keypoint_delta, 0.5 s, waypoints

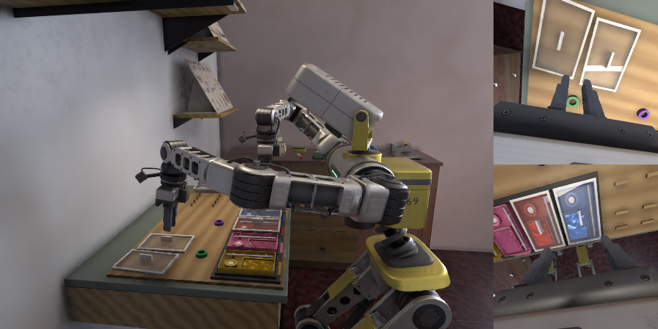R 61 307 1064, -1 100 0, 14 0 99, 80. L -223 370 827, -15 99 3, 14 -1 99, 22. Base. Camera 479, 0 24 97, 100 2 0

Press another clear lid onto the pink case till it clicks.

R500500500500500499500500499 L476533574487498501487498501 B500500500
